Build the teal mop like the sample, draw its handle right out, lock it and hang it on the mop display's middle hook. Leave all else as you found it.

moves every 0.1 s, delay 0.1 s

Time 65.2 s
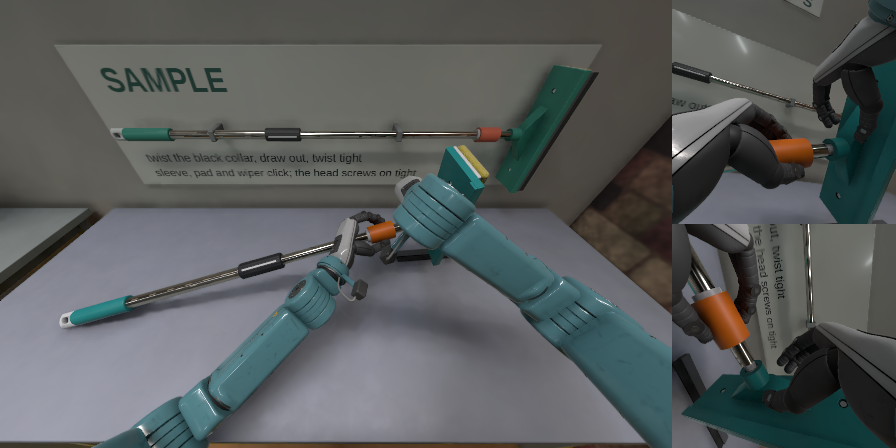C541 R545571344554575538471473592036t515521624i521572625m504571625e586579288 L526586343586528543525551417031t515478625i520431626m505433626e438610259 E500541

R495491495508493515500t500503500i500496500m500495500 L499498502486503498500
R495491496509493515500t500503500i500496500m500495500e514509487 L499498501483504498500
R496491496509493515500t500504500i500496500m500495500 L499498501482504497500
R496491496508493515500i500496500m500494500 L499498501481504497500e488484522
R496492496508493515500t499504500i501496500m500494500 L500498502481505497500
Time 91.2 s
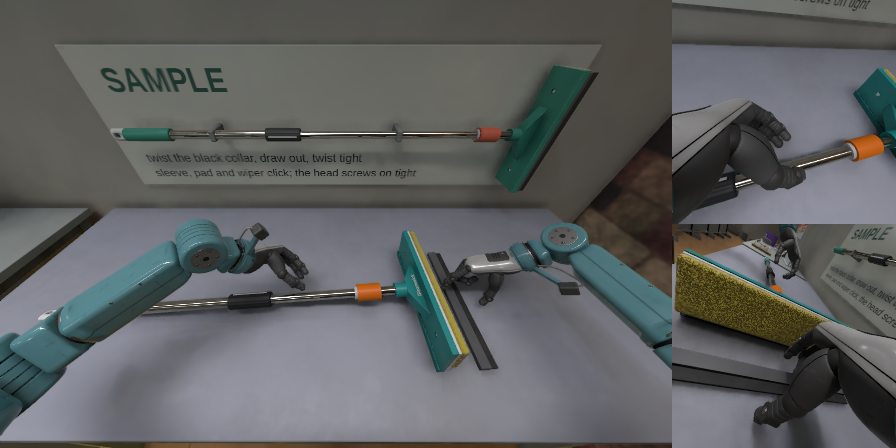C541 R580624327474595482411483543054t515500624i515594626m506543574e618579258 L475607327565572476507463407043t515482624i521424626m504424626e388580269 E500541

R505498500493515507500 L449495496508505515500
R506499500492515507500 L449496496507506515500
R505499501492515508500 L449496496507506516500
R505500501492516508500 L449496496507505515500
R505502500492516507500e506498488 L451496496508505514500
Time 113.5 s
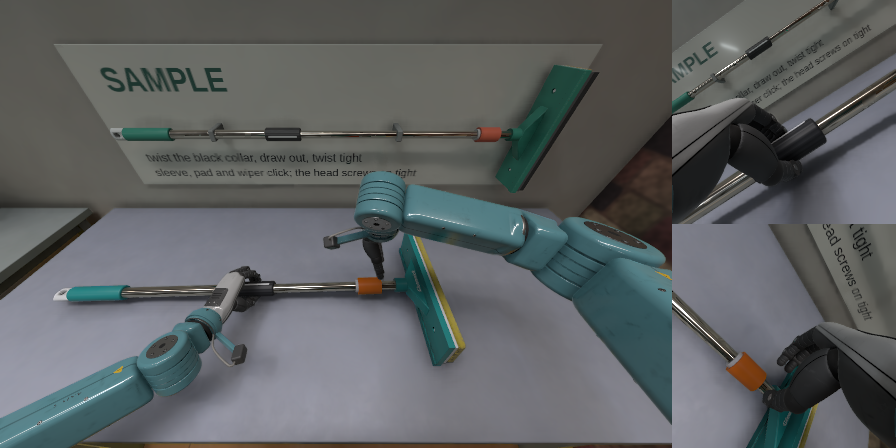C541 R523600330522595476502524597040t515520624i521574625m504574625e583558298 L450622329521578559502560420023t515472624i521433625m504434624e382589237 E500541

L500498501498500500500
L499497503488501500500
L499496503483501500500
L500496503481501500500
L500497502480501501500t502479493i500513495m500505498
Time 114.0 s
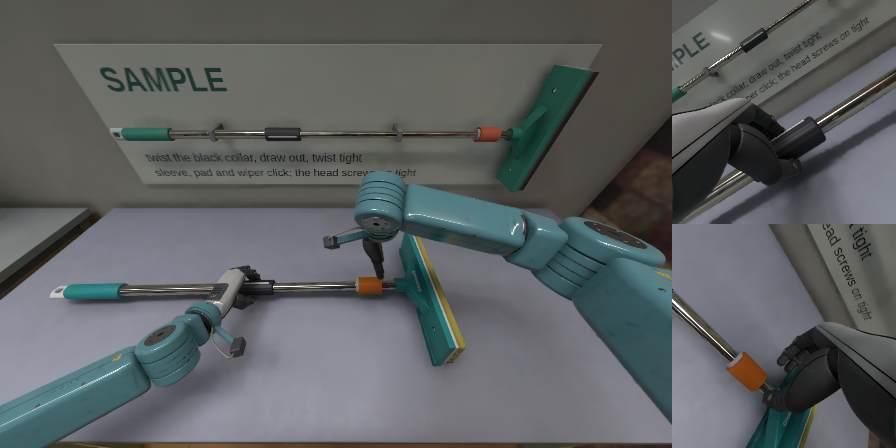C541 R523600330522595476502524597040t515520624i521574625m504574625e583558298 L450622330522588542502543410011t516464622i520437624m504440623e380585244 E500541

L500497503480501501500i500513495
L499498503480501500500i500512496m500501500
L499498503480501499500t502484494i500514496m500504499
L500498503480501500500t501490497i500509498m500501500
L500498503480501500500t500498500i500503500m500497502e505489524
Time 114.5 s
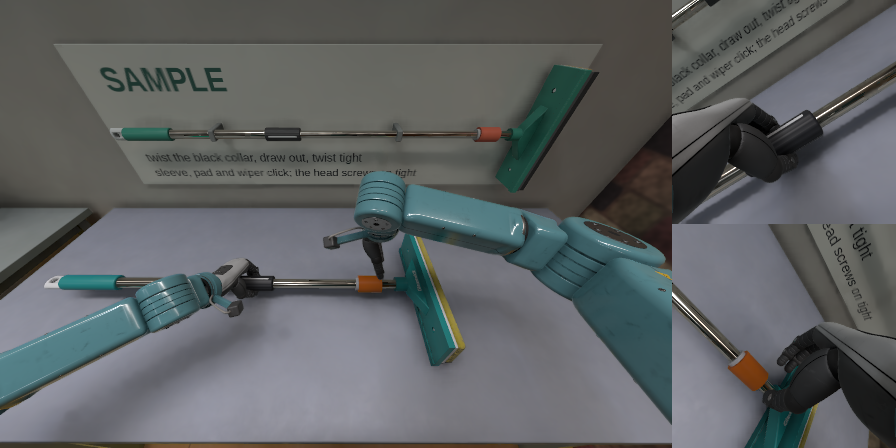C541 R523600330522595476502524597040t515520624i521574625m504574625e583558298 L449622330522597508500508400004t516462621i520442623m504444622e381579257 E500541

L501498503480502500500t500499500
L500498503481501500500t500498500
L501499503480501500500t501494499i500505499m500501500
L500498504480501500500m500502500
L500498504481501500500
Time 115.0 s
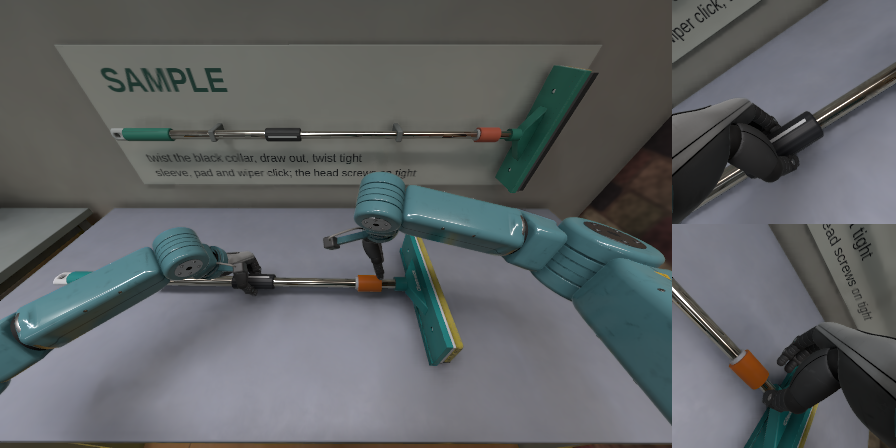C541 R523601330522595476502524597040t515520624i521574625m504574625e583558298 L450622331522594473498473404009t515464623i520440624m504441624e386577269 E500541

L500499503481501500500t501492498m500502500
L501500503480501500500i500507498
L501500504480501500500t501493498
L501500503481501500500t501492498i500508498
L500501503481501500500t501491497i500509497m500501499
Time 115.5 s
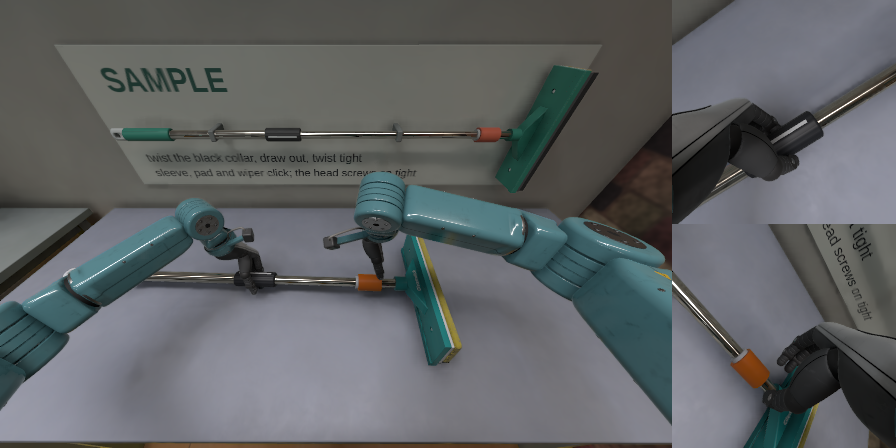C541 R523601330522595476502524597040t515520624i521574625m504574625e583558298 L450622331521581445497444417007t515464623i521440624m504443624e394576278 E500541

L500501503481501500500
L500501503482501500500m500501500
L500501502485501500500t501490497i499510497
L500500501489501500500t502488496i499512496m500502499
L500500501494501500500t502485495i499514496
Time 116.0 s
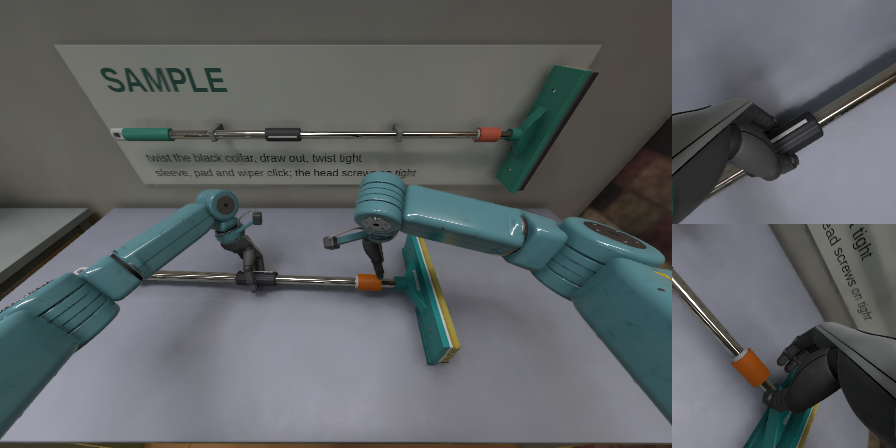C541 R523601330522595476502524597040t515520624i521574625m504574625e583558298 L450623331520558421496420440005t515462623i521440624m504444623e407574289 E500541

Lt502483494i500516495m500503499
Lt503481492i500518493m500503499
Lt503481492i499520492
hold
hold
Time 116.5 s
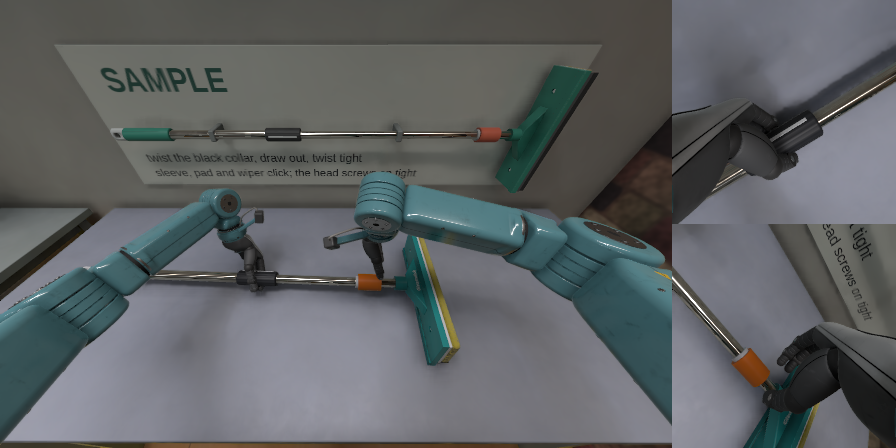C541 R523601330522595476502524597040t515520624i521574625m504574625e583558298 L450623331520557420496419441002t516460622i521440624m504447622e409573290 E500541

hold
L500498500
hold
hold
L499498500
hold
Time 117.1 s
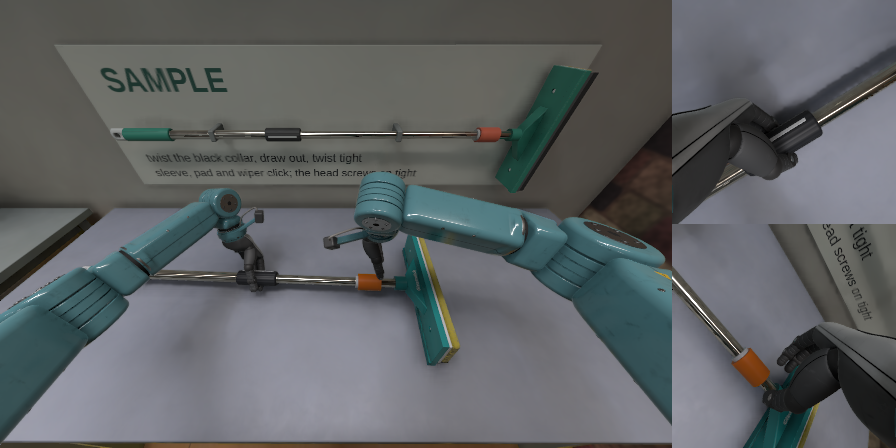C541 R523601330522595476502524597040t515520624i521574625m504574625e583558298 L450622331520557420496419441002t516460622i520440624m504447622e408573290 E500541

Li500518493m500502499
hold
L500499500498500500500
L501498499497500500500
L501498497494500500500t501483493i498519493
L500499495491499500500
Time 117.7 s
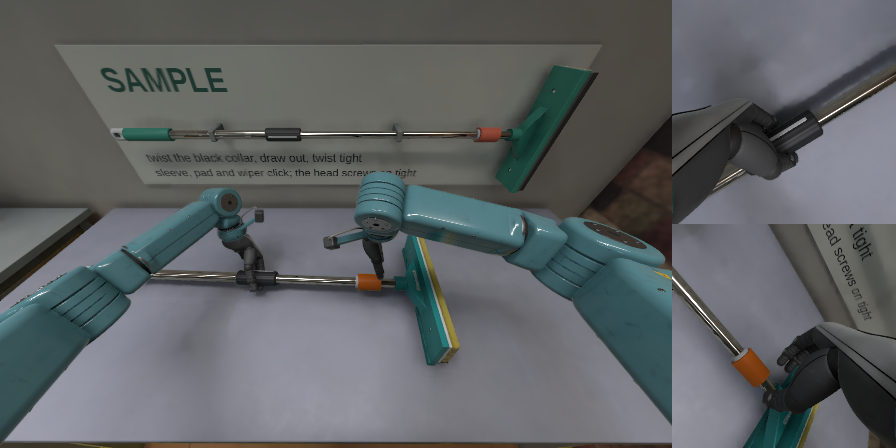C541 R523601330522595476502524597040t515520624i521574625m504574625e583558298 L450622331520554418496417444001t516460622i522440624m504448622e410573291 E500541

L500499494488499500500
L500499494487499500500
L500499494487499500500
L500499494488499500500
L500499494488499500500
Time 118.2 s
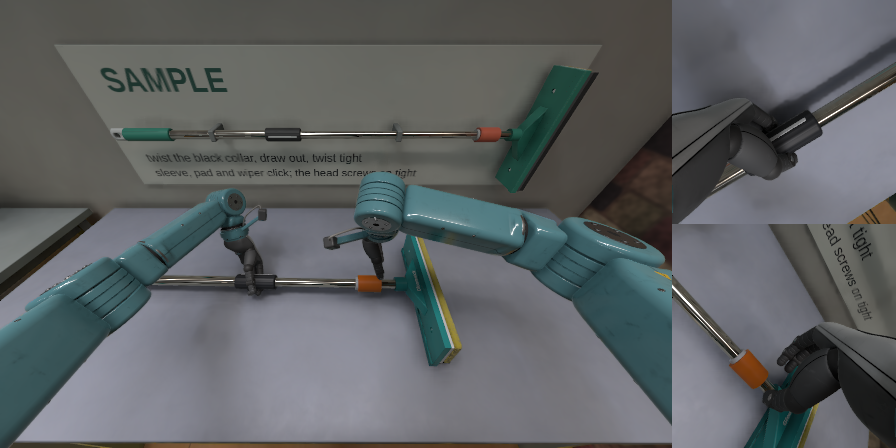C541 R523601330522595476502524597040t515520624i521574625m504574625e583558298 L450621328522535409498407463001t515460622i520440624m504448622e418572294 E500541

L500498494489499500500
L500498496492499500500m501502499
L500498497496500500500
L500499498498500500500
hold
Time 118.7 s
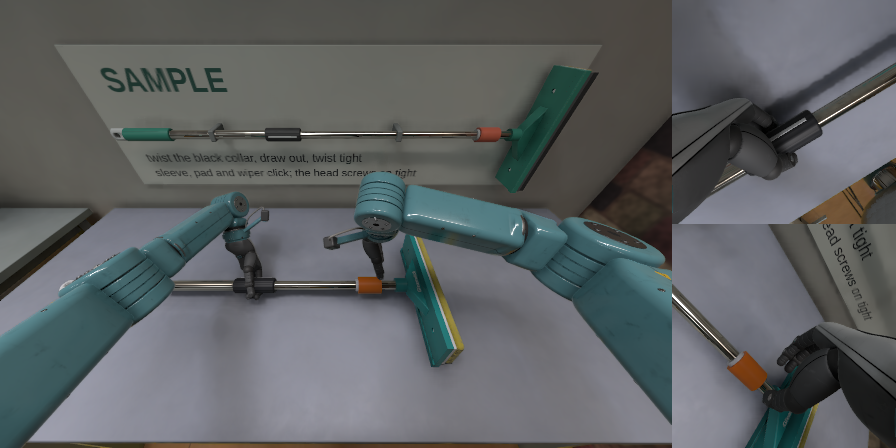C541 R523601330522595476502524597040t515520624i521574625m504574625e583558298 L450621325523522405499403477001t515460622i520440624m505448622e424570297 E500541

hold
hold
Lt503484494m500503498
hold
L500500500
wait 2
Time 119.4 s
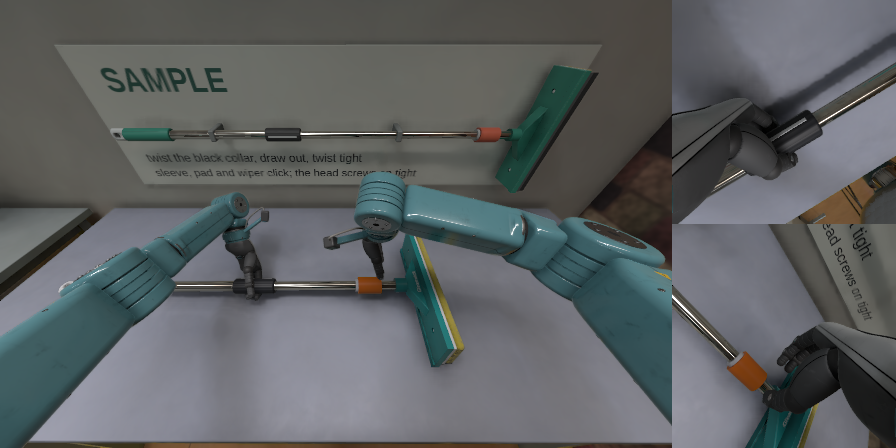C541 R523601330522595476502524597040t515520624i521574625m504574625e583558298 L450621325524521405499403478001t516460622i520440624m505449621e424570297 E500541

hold
L500500500t501492497i500510497m500501499
Lt501500500i500501500m500501500
Lt500501500i500499500m500499500
Lt500501500i500499500m500498500
Lt500502500m500498500
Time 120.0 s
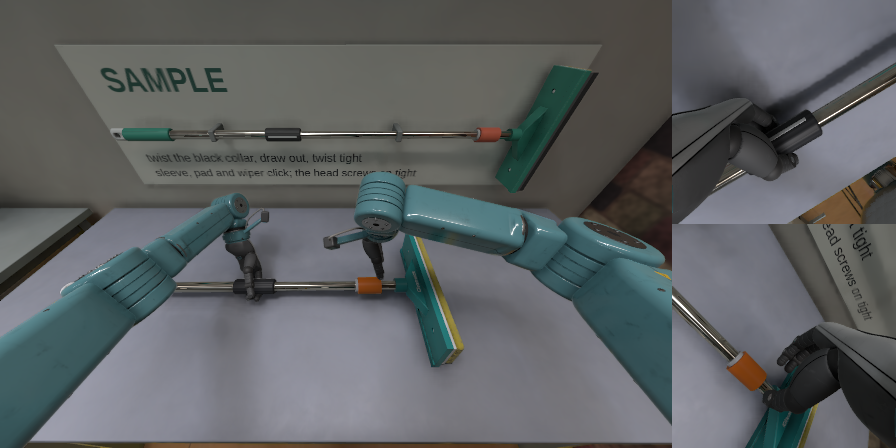C541 R523601330522595476502524597040t515520624i521574625m504574625e583558298 L450621325524521405499403478006t516462622i521435625m505446621e425570297 E500541

Lt500503500i500500499m500498500
Lt500511501i500493500m500487502
Lt500517502i500485500m500477503
Lt500520502i500480500m500472502
Lt500515501i500484499m499472500
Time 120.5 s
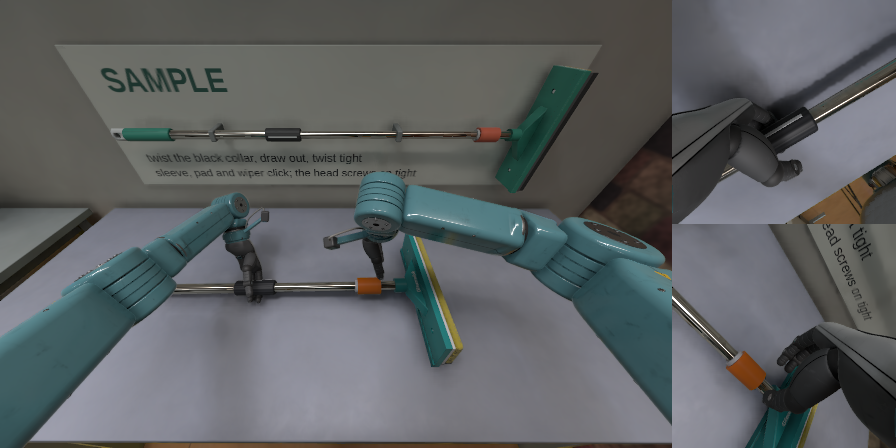C541 R523600330522595476502524597040t515520624i521574625m504574625e583558298 L450620325524521405498403478040t515479624i521418625m505429624e424570297 E500541

Li500490499m499475499
Li500502500m499478498
Lt500502500i500508501m500479498
Li500508501
Li500506501m500481498
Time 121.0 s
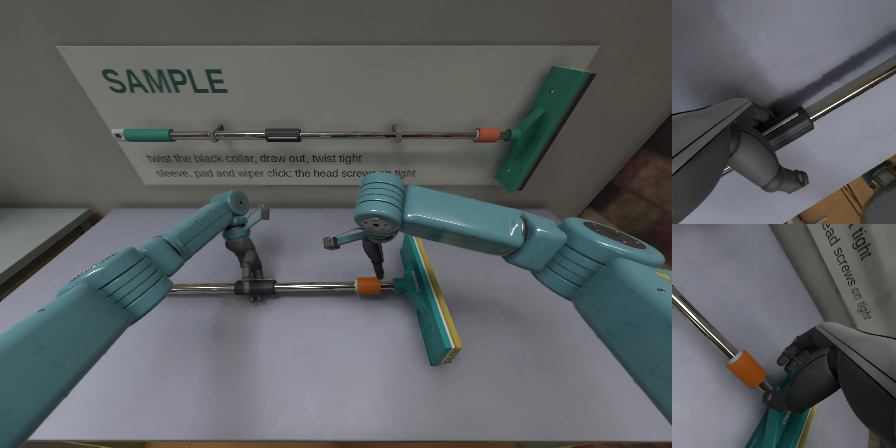C541 R523601330522595476502524597040t515520624i521574625m504574625e582558299 L450619326523523406499403476055t515487625i521414625m504420625e423570297 E500541

Li500506500
Li500507500m500481498
Re501496501 Li500507500
R497502502 Li500507500m500481498
R495503502e497493503 Li500507500
R491506503t500501500i500499500m500499500e493494503
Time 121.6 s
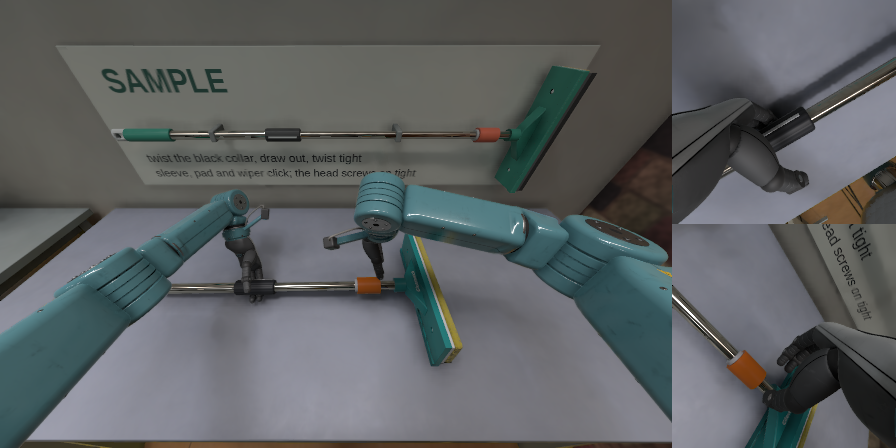C541 R523601330522595476502524597040t515520624i521574625m504574625e582556299 L450619326523524406499403475055t515488625i521417625m504419625e422570297 E500541

R486508503 Li500506500
R481512503 Li499506500
R476516504
R473517505499500501500 L498507500498500499500
R473518504 L498508500500500499500i500506500
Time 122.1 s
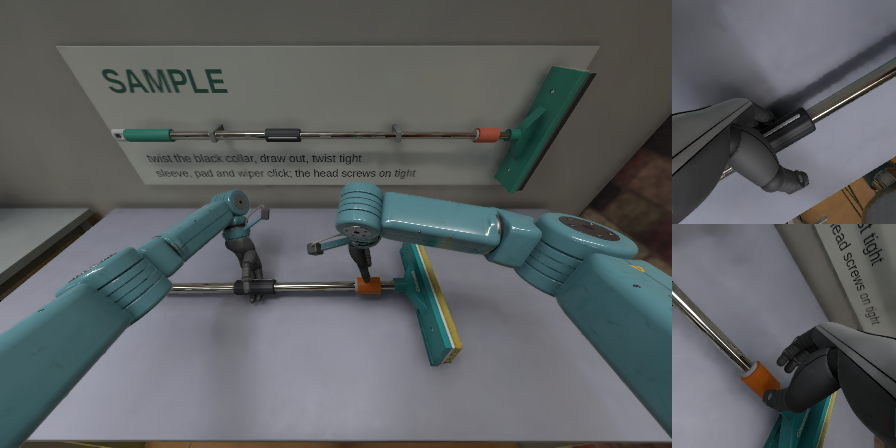C541 R514607331522595476502524597038t515520624i521573625m504573625e572558301 L450619326523524406499403475054t515488625i521419625m504418626e423570297 E500541

R477519503t500504500i500496500m500496500 L498508502504501499500
R483519501t501514497i500492499m500495499 L499509504509501499500e481502493
R491518500t500502500i500499500m500498500 L499509505513501499500e473500491
R498517499t500507498i500496499m500497499 L500509505516502499500i500504500
R501514498t502519494i500487497m500492498 L500508506518502499500m499480498
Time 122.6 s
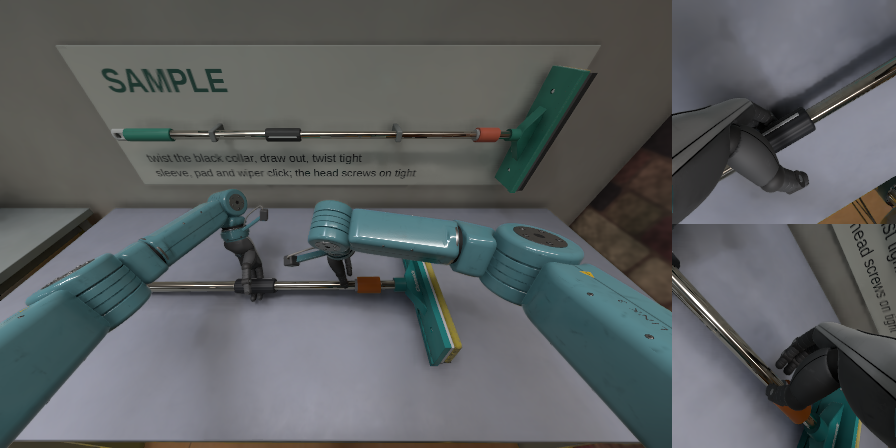C541 R505615331521595475502525597027t515528623i521569625m504569625e566563300 L450621327521539411499409460052t515488625i521420625m504421624e411571293 E500541

R502510498t500501501i500498501m500496501 L500506506519502499500i500503500
R502507499t499496502i500505501m500497501 L499504506518501499500m499477500
Rt500502500i500496499m500499500 L498500508518501499500i500501500
Rt503528488i499479492m500490495 L496493510519500499500i500500499m500480501
R500501500t507545473i499467485m501484492 L495486511519500499500m500486501
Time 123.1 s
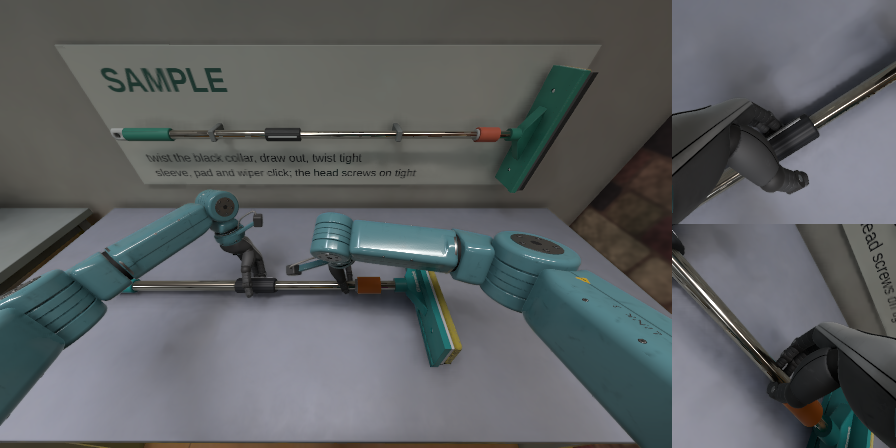C541 R506619330521595475502525597017t515532623i521565624m504565625e567565299 L450621330519567428496427431058t515488625i521421626m504409624e399571285 E500541

R500500500t508547468i499468483m501482491 L492480511518500499500i500500499m500496501
Rt508548468i499466483m501481492 L488478510517499500500m500514501
L477482506516499501500i500498501m500518501
Ri498466482 L462487501513500502500m500515500
Rt508548467m500481491 L451491497511501503500
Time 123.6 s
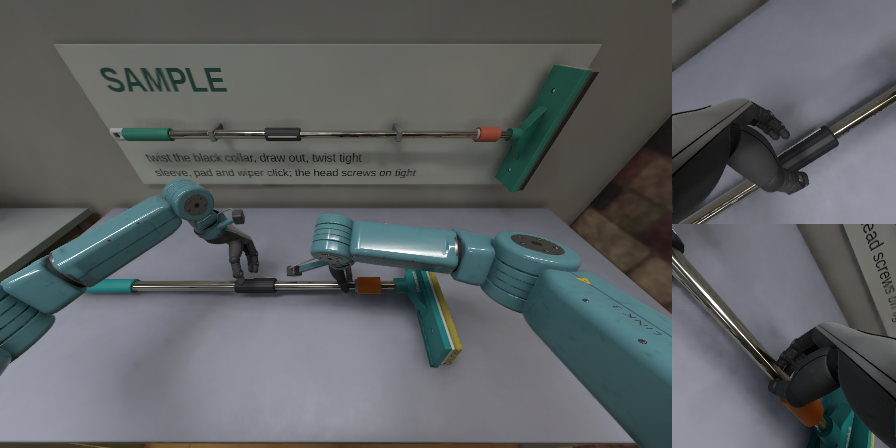C541 R506619330521595475502525597014t516534623i521562624m505563624e567565299 L442612336519586453497452412056t515488625i521420625m504414626e387567277 E500541

L447492496510501503500
L447494496509501503500
R499500500 L446496496509501503500e475482467
L446499495509500504500t500496500i500505500m500505500
L446502495510500504500
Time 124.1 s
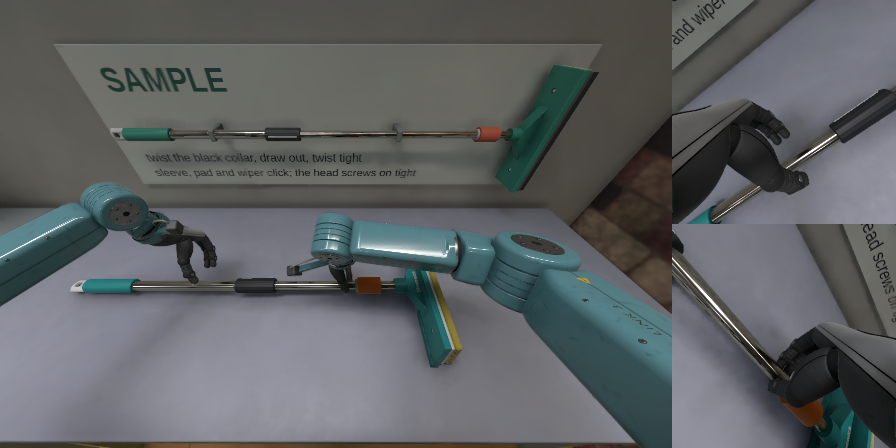C541 R506619330521595475502525597014t516534623i521562624m505563624e567565299 L414609335514594469498469405054t515488625i521419626m504418625e373559259 E500541

L446505495510501503500t500496500i500505500m500505500
L446508495510501503500t500496500i500503500m500504500
L447510495509500504500t500496499i500504499m500502499
L450510496509500504500t501482496i500513497m500506498
L458509497508500503500t500498500i500502500m500501500
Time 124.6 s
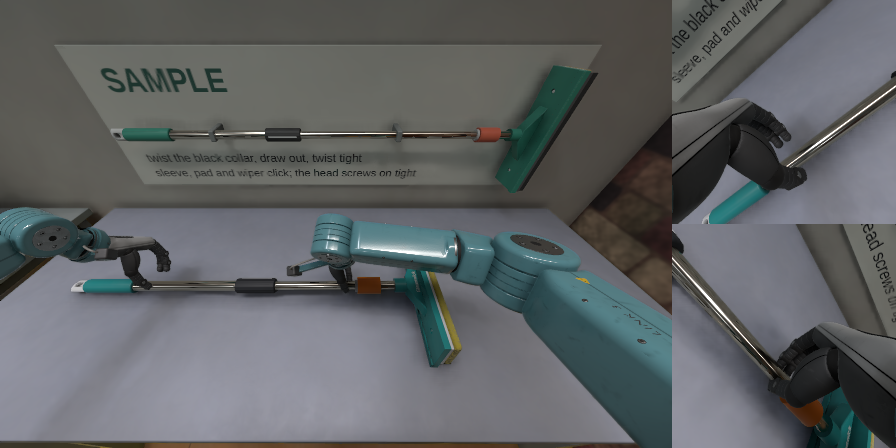C541 R506620330521595475502525597014t516534623i521562624m505563624e567565299 L386613333507599486498486401039t516480624i521427625m504426625e366552245 E500541

L470506497505500502500t499503501i500496501m500499501
L483504498503500501500
hold
hold
Lt500501500
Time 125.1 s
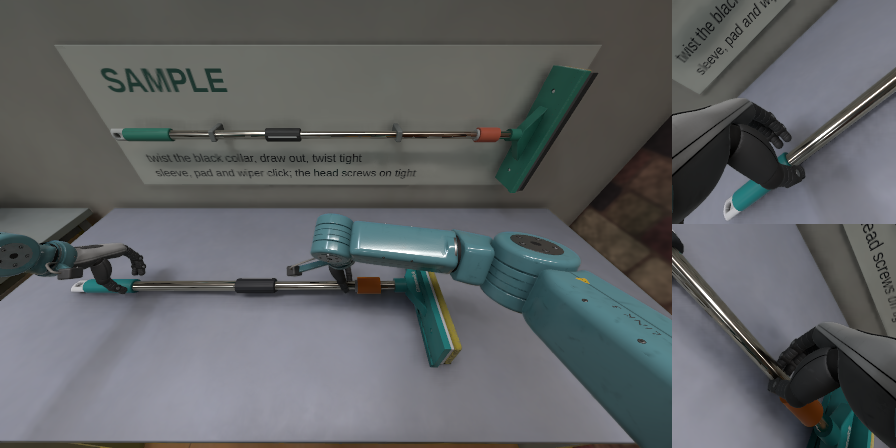C541 R506620330521595475502525597014t516534623i521562624m505563624e567565299 L375615332505600493499493400039t515480624i521426625m504426625e365549241 E500541

hold
L500501501
L500504503500501500500
L499508506t500497500i500503500m500503500
L499514507500501500500t501494500m500502500
L499518506500501500500t502480495i500513497m500506498
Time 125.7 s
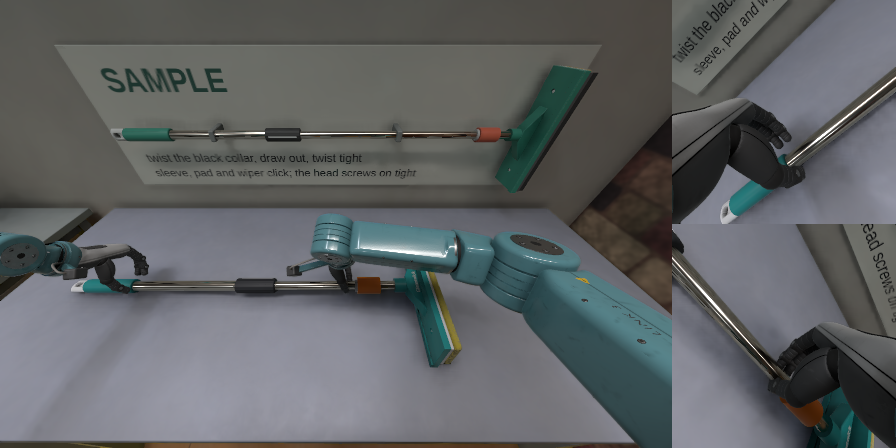C541 R506620330521595475502525597014t516534623i521562624m505563624e567565299 L374618334505600493497493400035t515478624i521428625m504428625e366552244 E500541

L500519503t500497500i500504500m500504500
L500516501t499499501i500503501m500504501
L500510499t499503502i500501501m500503501
L500505499t500498501i500505500m500505500
Lt500496500i500501500m500505500
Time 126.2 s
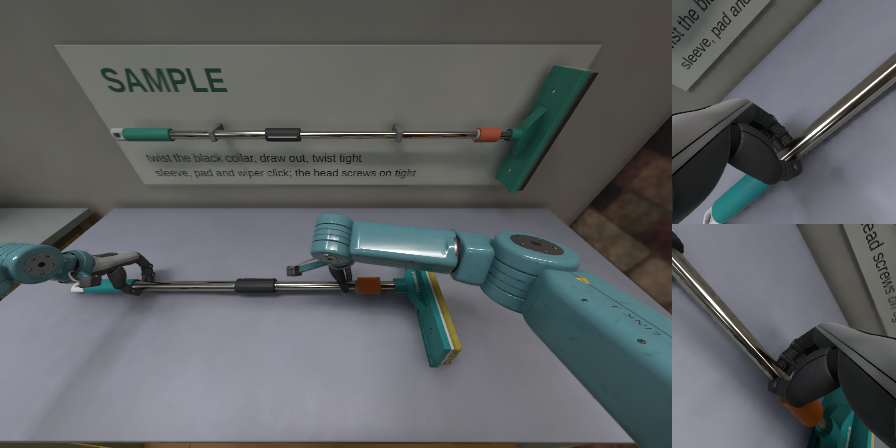C541 R506620330521595475502525597014t516534623i521562624m505563624e567565299 L375625335505600493497493400023t515472624i521434626m504433625e367555245 E500541

Lt500498500i500502500m500501500
Lt502475491i499516494m501507497
Lt506455476i499530486m501515493
Lt509446464i498538479m501520490
hold
Li499538479m500520490
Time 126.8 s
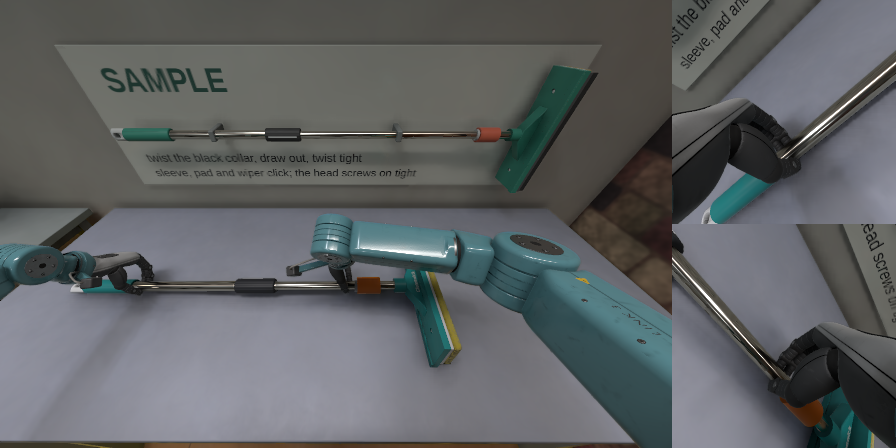C541 R506620330521595475502525597014t516534623i521562624m505563624e567565299 L375626335505600493497493400018t515468624i521436625m505435625e367555245 E500541

hold
hold
R523500500i498466481m500482492e522497499 L488499500
R546500500e544496494 L476499500
R564500501e556496489 L464499500
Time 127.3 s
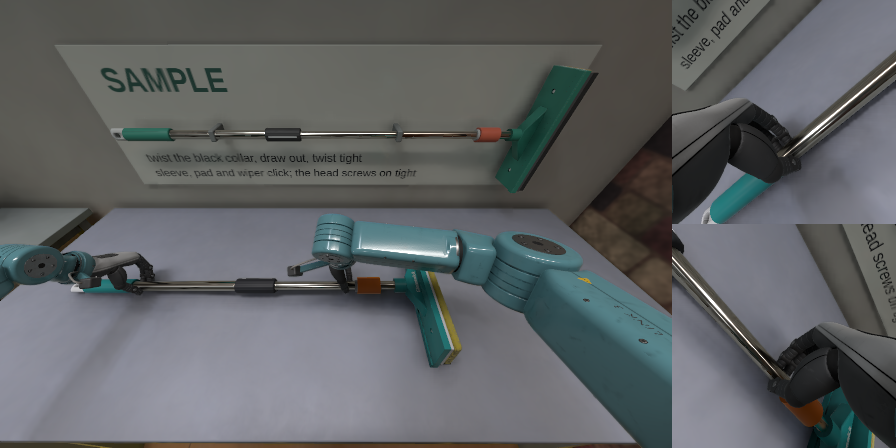C541 R509619330519595476500525597013t522535623i522563625m507563624e574564298 L375625335507599493495493400017t517469624i522436625m503436624e368556246 E500541

R499500500500500500500e498500500 L500500500500500500500
R484500499 L507499499
hold
Rt506539472i499469482m499482491 Lt508465474i498529483m502512496
Rt506531477i498470483m499489495 L502500499500500500500t509470477
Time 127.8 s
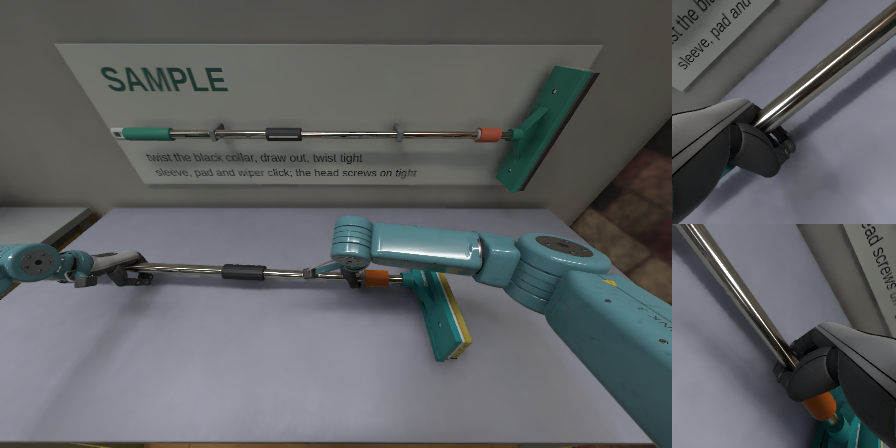C541 R512620329519595476498525597000t517552616i521556622m506552620e575564298 L375626335508599493494493400000t514447616i521448622m503448619e368556246 E500541

Ri498469483 Lt509470477m502510496
R502497501i498468482m501492497 L498500500t509468475i497529482m502511495
R521496502501501498500 L490499499500499502500t509467474m502511495
R543496503501503496500t508533474i498468481m502492497 L479498498500498504500i497529481m502512494
R556496503t508535473i498467481m502491496 L472498498500498504500t510466472i497529481
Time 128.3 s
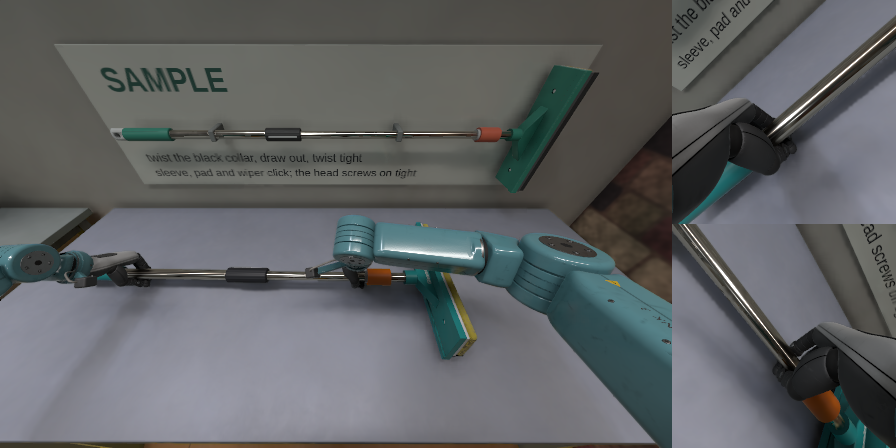C541 R517619329520595476500525597000t515552617i521555623m503548620e581564297 L372626335507599493495493400000t514446617i522450622m503449621e367556246 E500541

R561498502m502491495e550492483 L467498499t510466473i497530481m502513494
R558498500i497467479m502489493e549490479 L471500500
R557497500i497465478m499488493e546490476 L471500500t510466472m502513493
R557498499e544491473 L469500500t510465471i497530480m502514492
R556498499e540491471 L470500500
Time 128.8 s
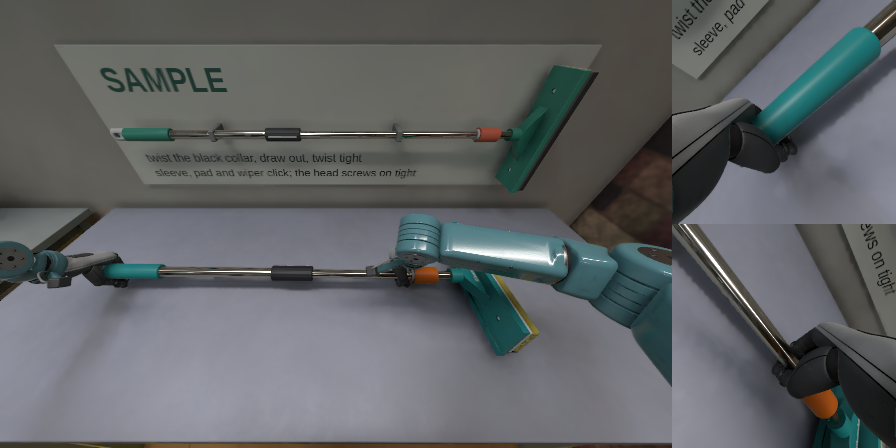C541 R547619330521595476502524597000t516553617i522555624m505548621e606560285 L357625335504600493496493400000t514446618i521451623m503450622e368558248 E500541

R551497500e535490471 L474500500
R545497500i497465478 L477500500i497531479
R528498500t507531477i497468481m500491495 L485501499
R510498500t506527482i497471484m500493497 Li497529480
R500497500t507531477i497468481m500491495
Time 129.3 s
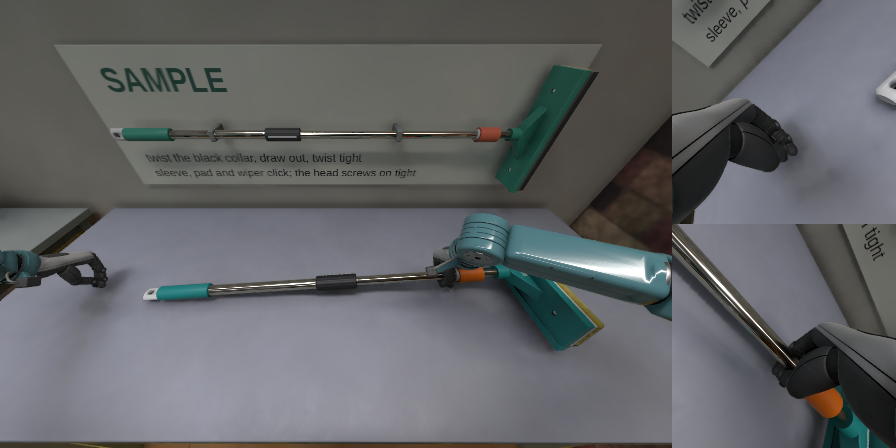C541 R569619329521595476502524597000t516553618i522555624m505547621e617557274 L345625335505600493496493400000t514444617i521452622m503450622e370560252 E500541

Rt506528481i497470484m500493496
Rt505524485i497474486m501495496 Lt508471476i497526483m502512493
R498498500t505521488i497476488m501496498 L503498500t506476481i498523486m502510494
R495498500t506523486i497475487 L508494500t503495495i500506497m501499499
R490499498t504520489i497477489 L516486499t501524504i503484504m500485502
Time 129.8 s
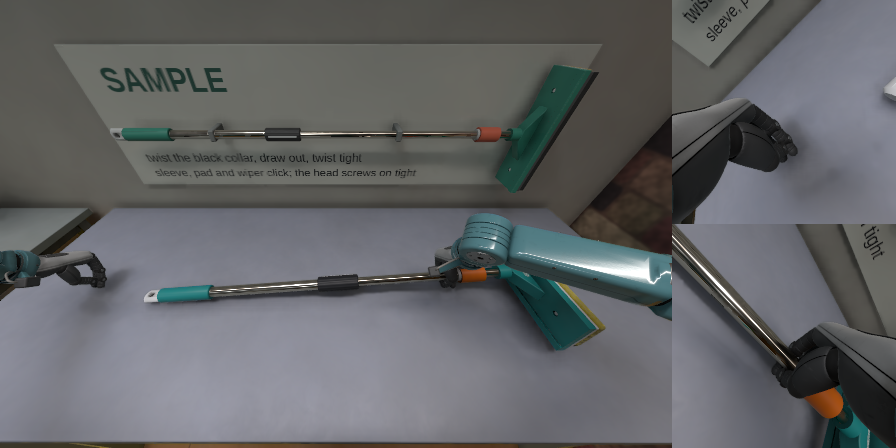C541 R568619329521595476502524597000t516552619i523555625m504547622e617557275 L346625335504600493496493400000t513443616i521453622m502450622e369559251 E500541

R485500497t504522487i497476488m500495497 L527477499t500536506i504475506m500481503
R481502496t505524484i497474486m500494496 L536472499i502477505m499482503
R479502496t504520488i498476488m501496497 L542473499m501489501
R478502495t504516491i498479490m501497498 L546477498501500499500t500507501i498496499
R478502496t505519489i498477489m501496498 L549483497502500499500
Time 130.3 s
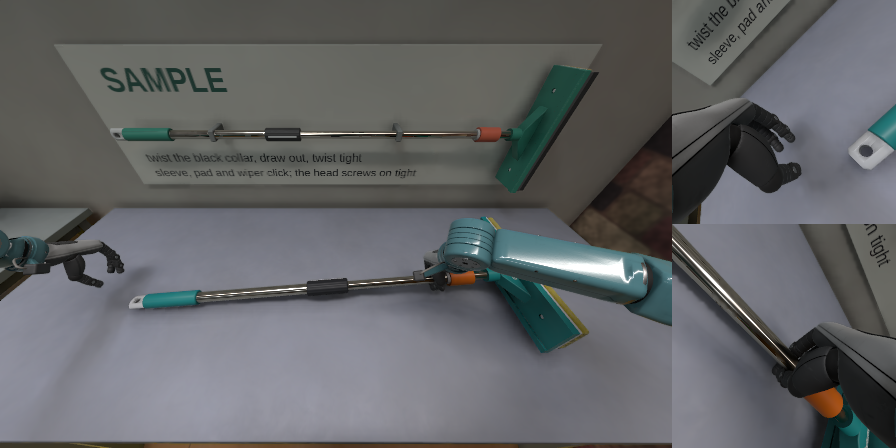C541 R560621328521595476502525597000t515552619i521556625m504548622e612560279 L363613335504600493497493400034t513478622i525428628m503429625e366550243 E500541

R478502496t503515493i498480491m500498499 L551490496503500499500t501501501i498499499
R478502496t504517490i497479490m501497498 L553496496504499499500t501500501
R481502496t502510495i498488495m501498499e487502510 L554499495504499498500i499500499
R485501497t501501500i501498500m500499500 L554500495504500498500
R491499498t500499500i501500500m500501500 L555500495504500499500t501499501i499500499
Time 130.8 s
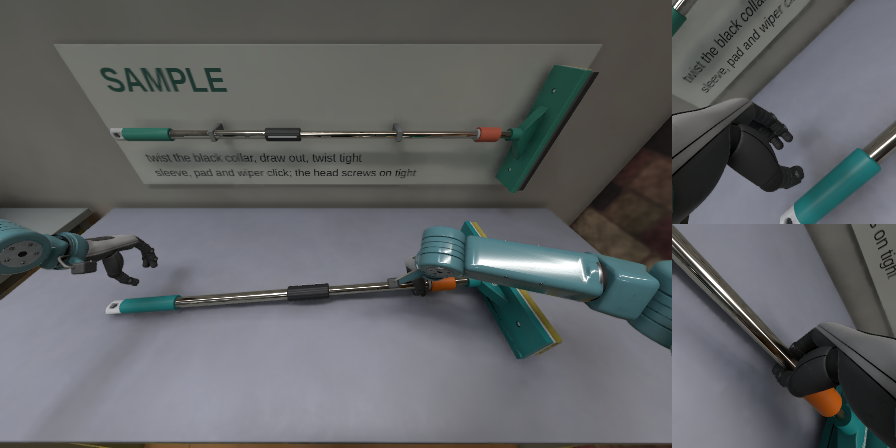C541 R550623326521595476502525597000t516552619i521557625m505548622e606562283 L388609333504600499497499400037t514479623i522428626m504427625e365548241 E500541

Rt500498500i501500500 L555500495504500499500
R499498500t499498500i500500499m499502500 L555500496504499499500t501500501
Rt499497500i500500499m499502499 L554500496504499499500e507520517
Rt499487502i500506499m499511500 L554500495504500499500
R500497500t499476503i500514499m499519500 L554500495504500499500
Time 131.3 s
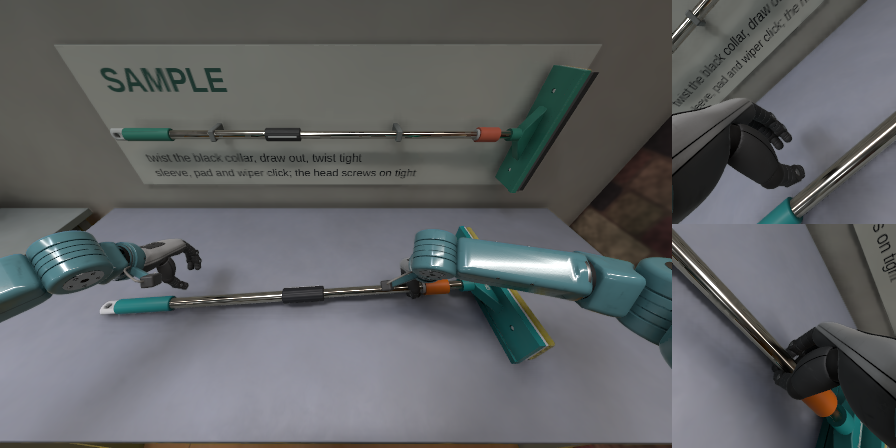C541 R548624325521595476502525597000t516547620i523560625m503554623e605563285 L419609331506600507498507400036t515479624i521428625m504427625e368558248 E500541

R500497500t499472504i498516500m500522501 L554500495504500499500
R500497500t500484502i498507500m501518500 L554500496504500500500
R499496500t500494501m501504501 L554500496504500500500
R499494499m501497501 L554501495504500499500e533532530
R499493499m500494501 L554500495504500499500e537529531
